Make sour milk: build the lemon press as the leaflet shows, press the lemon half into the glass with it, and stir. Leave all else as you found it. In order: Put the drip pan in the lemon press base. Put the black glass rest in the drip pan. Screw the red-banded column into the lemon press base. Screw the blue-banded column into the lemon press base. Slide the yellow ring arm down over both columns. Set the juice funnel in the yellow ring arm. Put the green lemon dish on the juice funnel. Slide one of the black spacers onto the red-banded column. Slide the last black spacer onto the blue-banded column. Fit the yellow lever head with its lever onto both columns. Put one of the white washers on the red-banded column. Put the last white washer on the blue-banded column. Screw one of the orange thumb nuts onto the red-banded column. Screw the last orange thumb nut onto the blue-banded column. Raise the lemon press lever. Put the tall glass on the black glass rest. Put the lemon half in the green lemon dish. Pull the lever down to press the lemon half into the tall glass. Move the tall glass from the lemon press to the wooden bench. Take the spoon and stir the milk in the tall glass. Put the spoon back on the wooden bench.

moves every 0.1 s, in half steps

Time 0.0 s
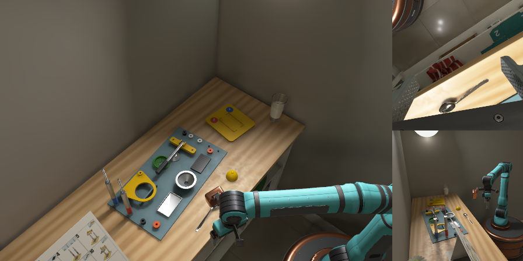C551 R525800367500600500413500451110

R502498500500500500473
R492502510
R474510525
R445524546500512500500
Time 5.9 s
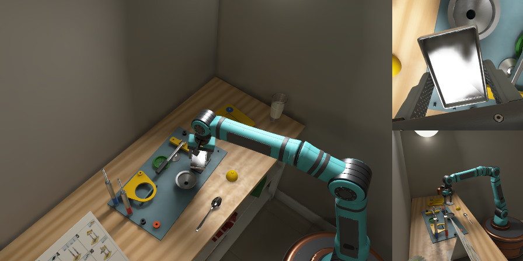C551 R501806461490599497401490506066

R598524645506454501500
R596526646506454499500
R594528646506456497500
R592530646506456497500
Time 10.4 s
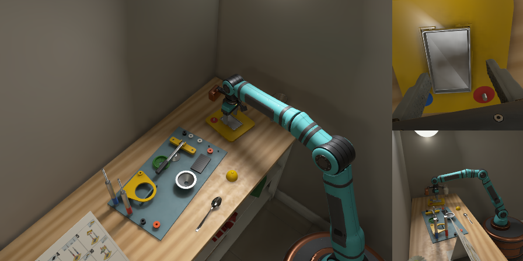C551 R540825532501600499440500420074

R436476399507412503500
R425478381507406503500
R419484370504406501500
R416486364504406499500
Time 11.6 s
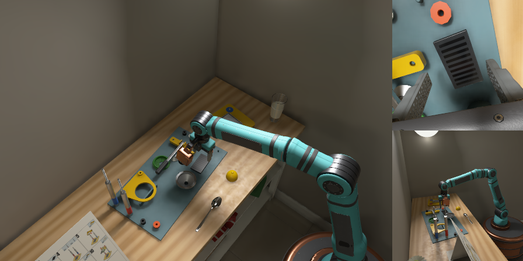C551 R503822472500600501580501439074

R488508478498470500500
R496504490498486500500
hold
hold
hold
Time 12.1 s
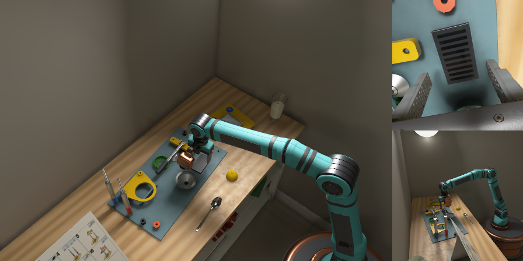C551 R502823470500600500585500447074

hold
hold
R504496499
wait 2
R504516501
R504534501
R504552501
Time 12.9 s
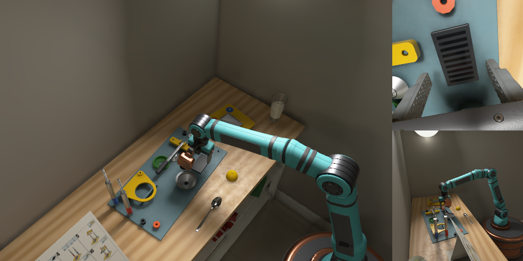C551 R502826471500600500585500447074

R504554501
R502546500
R504536499
R502522500
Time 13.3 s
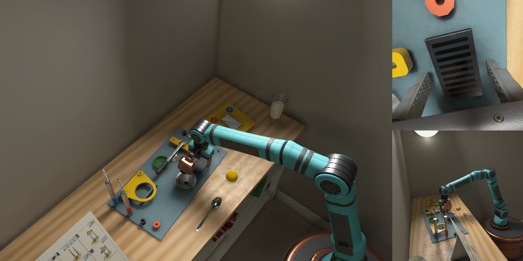C551 R502834471500600500585500447074

hold
hold
hold
R502496500500500500470
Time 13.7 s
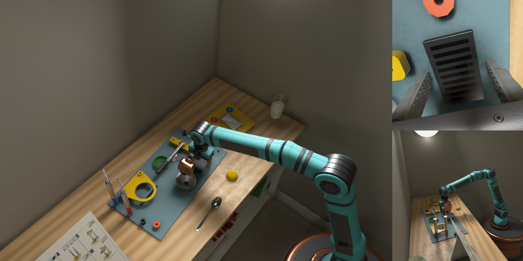C551 R502836471500600500585500447074

hold
hold
hold
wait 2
R502476498
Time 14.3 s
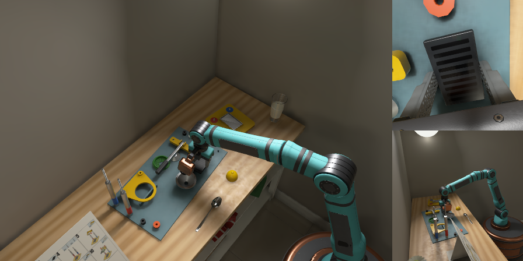C551 R502836471500600500585500447057

R504454499500502500500
R510438508502516500500
R520438523502534500500
R542446554506558497500
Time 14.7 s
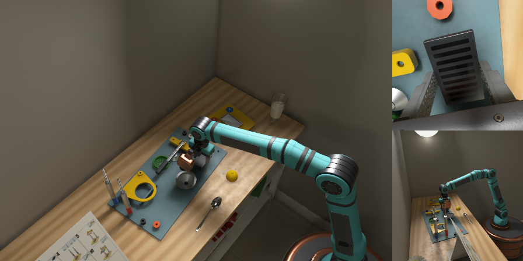C551 R503828472500600500581500441057

R563452582509578494500
R582460610511588492500
R591470624511592494500
R594478634511592496500
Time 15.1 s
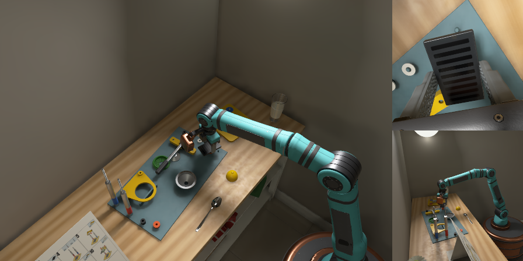C551 R514821488505600504545501411057

R595486636510594500500
R591492637509594503500
R589498637507594507500
R584508634503594508500
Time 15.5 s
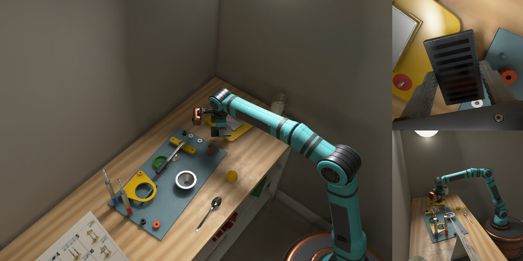C551 R529820511506600505492505400057

R577514627500594510500
R566522612498590511500
R555530594496584511500
R538532566497570509500
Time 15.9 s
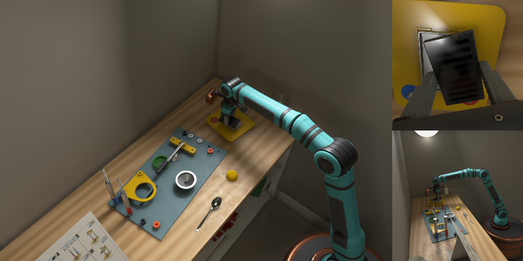C551 R540824530502600501442502418057

R523530541497552507500
R511520518498530502500
hold
R502500500
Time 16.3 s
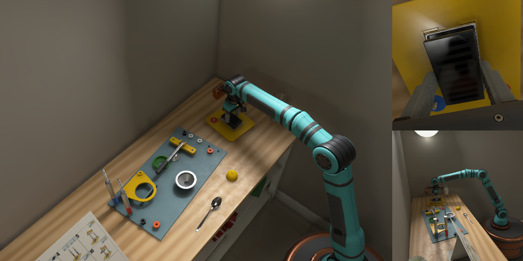C551 R543828536500600499425499434057

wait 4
R500498498
hold
hold
R502496498
hold
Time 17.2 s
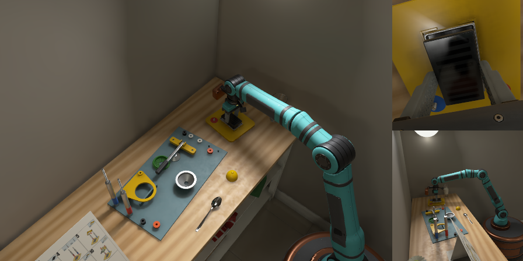C551 R543828536500600500425500434057

hold
R502498498
R502502498
R502504498
R502506500
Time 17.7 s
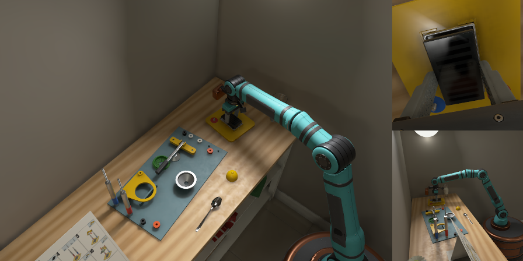C551 R543829536500600500425500434057

R502506500
R502508500
R502508498
R502508498
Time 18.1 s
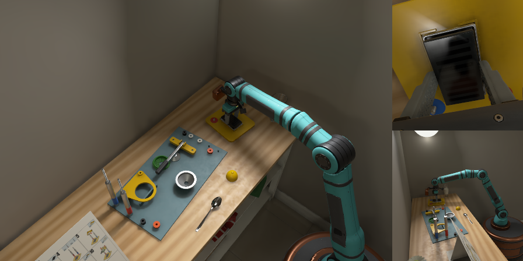C551 R543830536500600499425500434057

R502508500
R502508500
R502506500
hold
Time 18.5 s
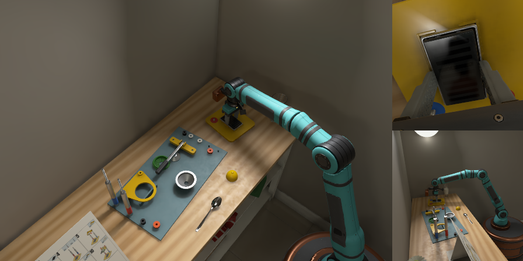C551 R543832536500600499425500434057

hold
hold
R502496498502500500513
hold
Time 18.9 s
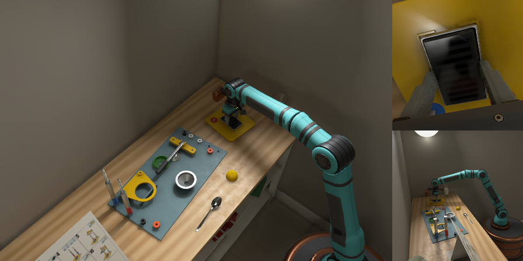C551 R543832536500600500425500434067

hold
R502498500
R502494500
R502476500
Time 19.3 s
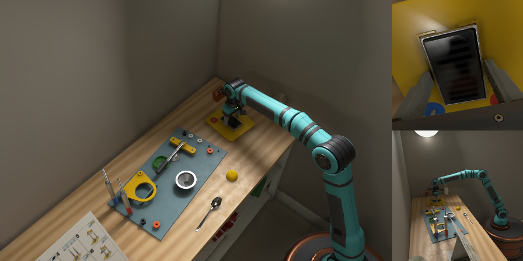C551 R543832536500600500425500434070

R502456500500498502460
R502448498500488500460
R502454500500472500462
R502468498500448498500
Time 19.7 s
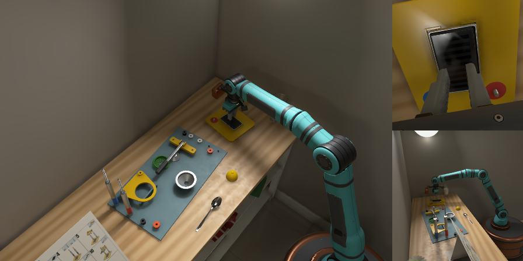C551 R543825536500600500431500428023

R502478500500428498500
R502484500497414496500
R502488500497408496500
R502490500497406496500
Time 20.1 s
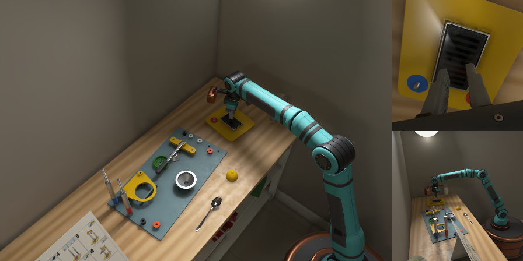C551 R543823536502600500473500404023

R502488500498406498500
R502486500498406500500
R502484500498406500500
R502482498498406502500
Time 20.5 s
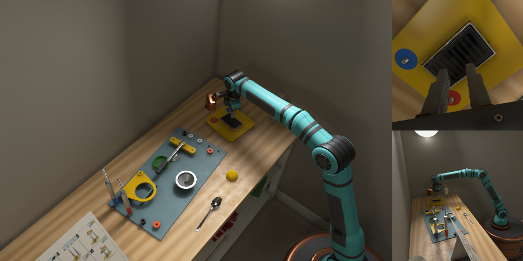C551 R543821536502600500527499404023

R502480498498406502500
R502476498499410504500
R502474500499416504500
R502474498498432502500
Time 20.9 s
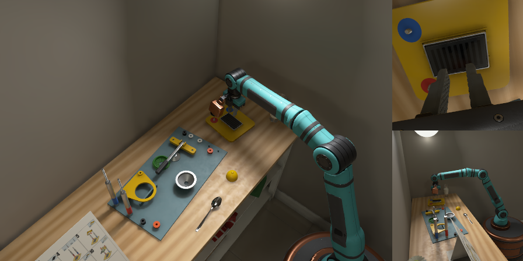C551 R543817536500600500571500430023

R502476498500448502500
R500482498500470500500
hold
hold
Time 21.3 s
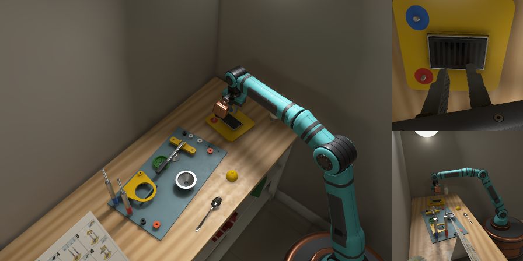C551 R543815536500600500583500444023

hold
hold
hold
B504505500
B512515500
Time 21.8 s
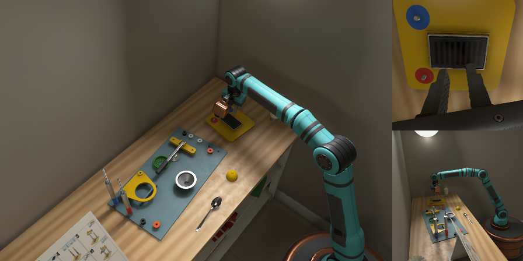C551 R542814536500600500583500444023

B521526500
B529536500
R500498498 B535543499
B540548499
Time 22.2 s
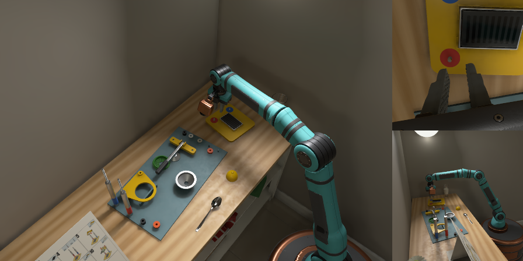C551 R523815540500600500582500443023

B541550500
B541550500
B538548500
B534542499
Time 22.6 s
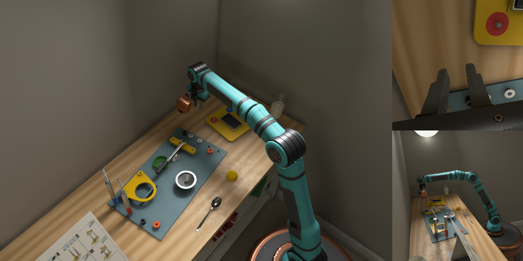C551 R497815544500600500582500443023

B528535500
B521525500
B512515500
hold
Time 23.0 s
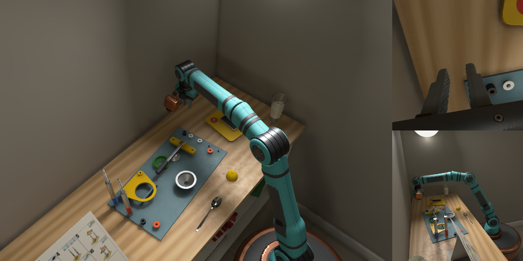C551 R485815546500600500582499443023

hold
hold
hold
hold
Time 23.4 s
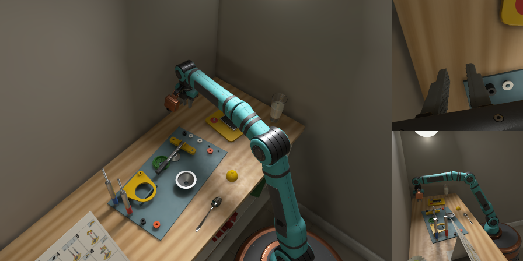C551 R486815546500600500582500443023

hold
hold
R492488477
R482478452
R467464414502500502500
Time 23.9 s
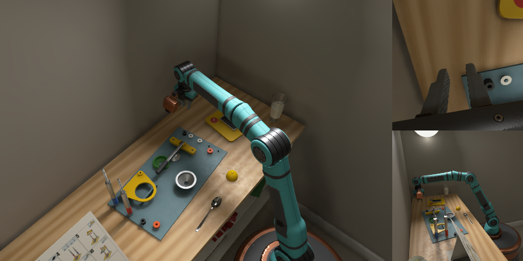C551 R484813542500600500582500443023

R458452387503500504500
R449444369503500504500
R445440361503500504500
R443438358503500504500
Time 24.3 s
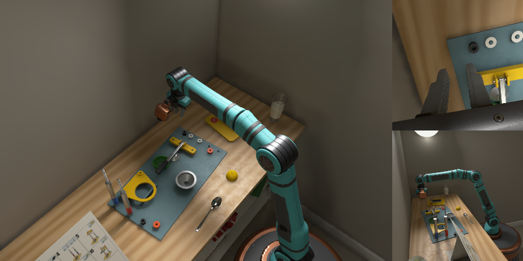C551 R475805521499600502582502443023

R443438358
R442436356501500504500
R441438358
R441438358501500504500
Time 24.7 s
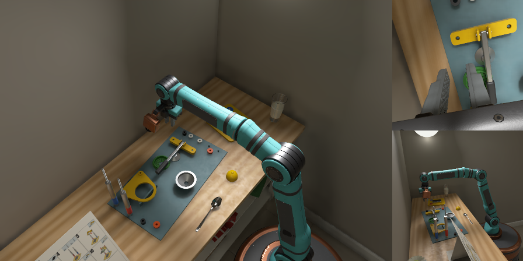C551 R465794497497600503582504443023

R441436358
R443436358
R441436358
R441438358
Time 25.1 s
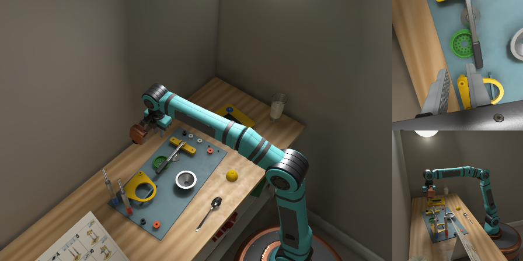C551 R455784473496600504582505443023

R441438358
R441436358498500500500
R441438358
R439438358498500498500
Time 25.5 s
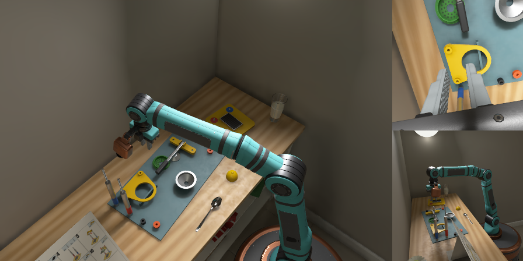C551 R445774449497600503582505443023

R439440358498500498500
R437440359495500497500
R437444359
R437450361495498497500
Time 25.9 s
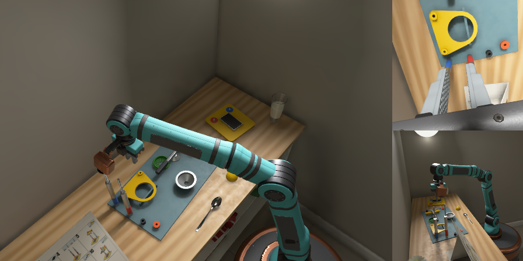C551 R434765426498600502582502443023

R443458368
R453474392498500498500
R466490421498500498500
R482498454
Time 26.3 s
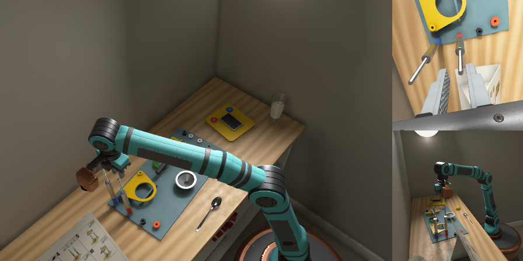C551 R426761408500600501583501444023

hold
hold
R504498497
hold
hold
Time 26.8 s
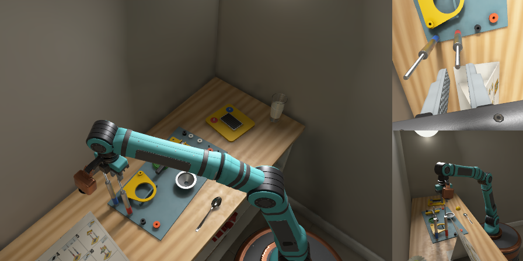C551 R425761407500600500583500444023

hold
hold
R504496501
hold
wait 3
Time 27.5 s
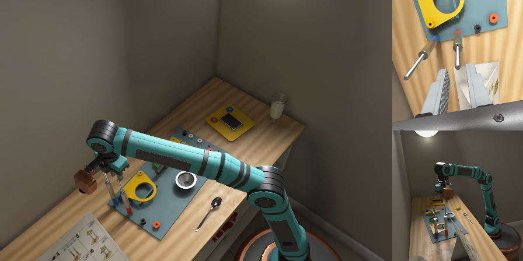C551 R425761407500600500583500444023

R504522497
R504546497
R504570497
R504576499
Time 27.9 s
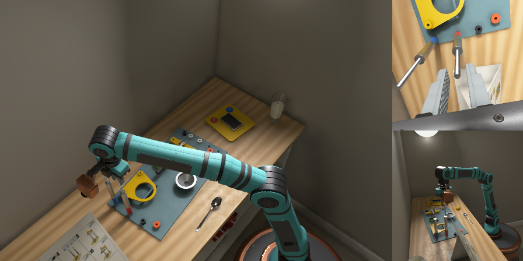C551 R425769407500600500583500444023

R504568499
R502552500
R502528500
hold
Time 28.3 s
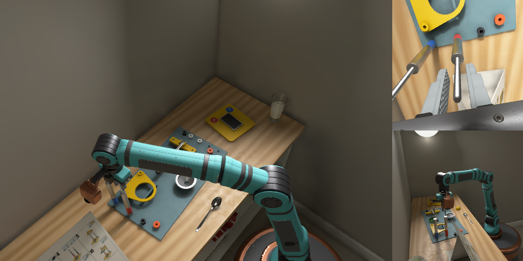C551 R425778407500600500583500444023

R504500499
hold
R504496497500500500477
hold
hold
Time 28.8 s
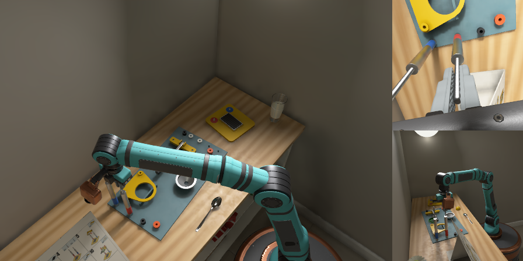C551 R425778407500600500583500444007

hold
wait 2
R504474499
R504452501
R515430514
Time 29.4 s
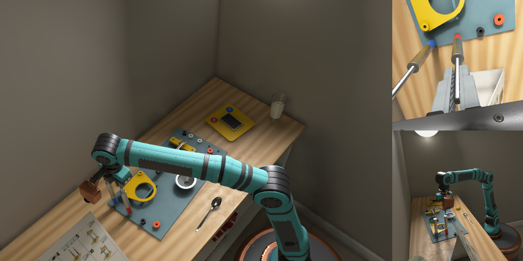C551 R425776407500600500583500444007

R527424530
R554432564502500498500
R577442594
R596458619501500496500
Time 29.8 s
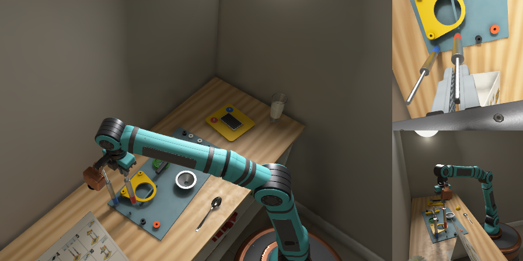C551 R432765416501600501583499444007

R604468630501500496500
R606478634
R607484636503500495500
R607488638
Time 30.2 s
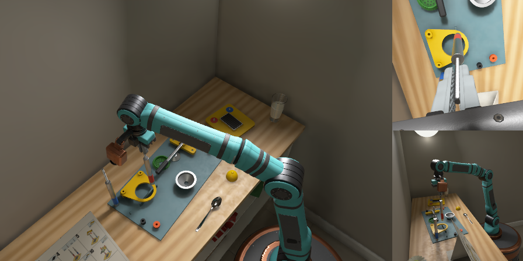C551 R449761438503600501583498444007

R607490638503500495500
R607490638
R605492638
R605494640
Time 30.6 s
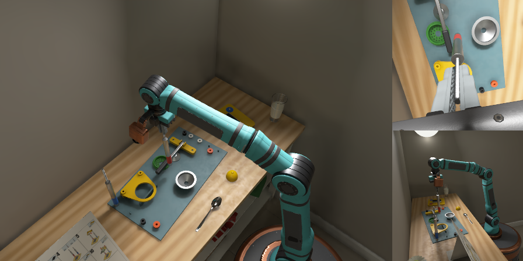C551 R466760461505600502583497444007

R605496640
R605498640
R604500640
R604500640
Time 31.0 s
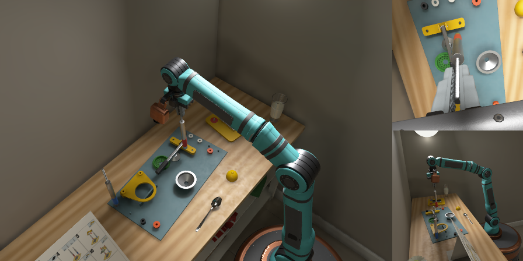C551 R483760484505600502583497444007

R602502641500500502500
R602504641
R602506641
R602510641498500502500
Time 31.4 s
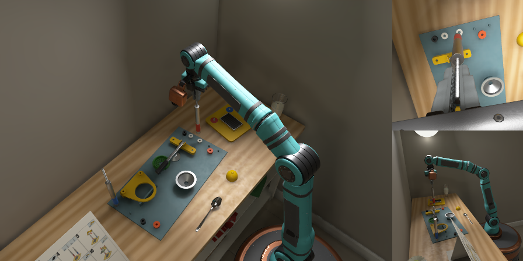C551 R499761508504600502583498444007

R599514639499500504500
R597522635
R589528627499500504500
R570536599
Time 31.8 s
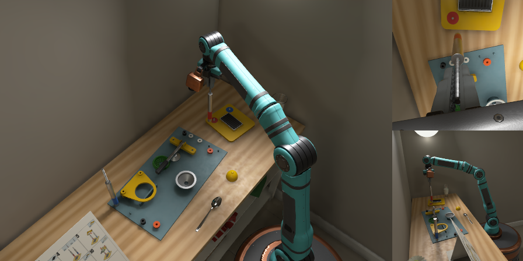C551 R515764530501600500583499444007

R548540569500500502500
R524530534
R510514512
hold
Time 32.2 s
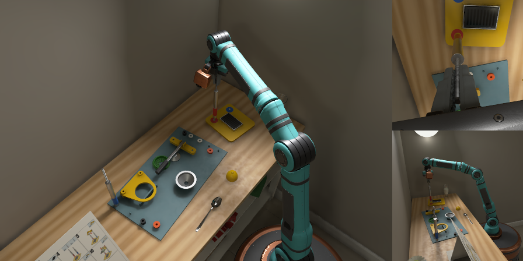C551 R521770540501600500583500444007

hold
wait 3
R499496496
hold
hold
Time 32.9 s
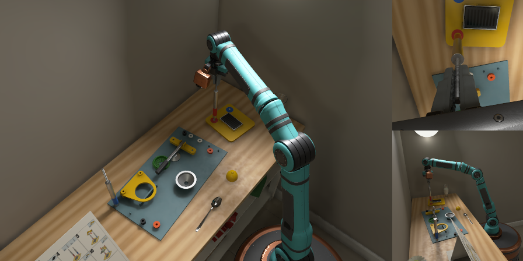C551 R521770540501600500583500444007

R500496498
R500496498
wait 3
R502500498
R502502498
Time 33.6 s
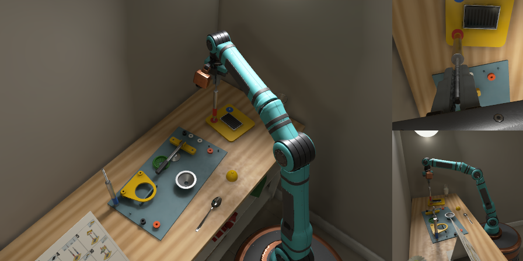C551 R521770540501600500583500444007

R502504498498500502500
R502506498
R502506498
R500508498
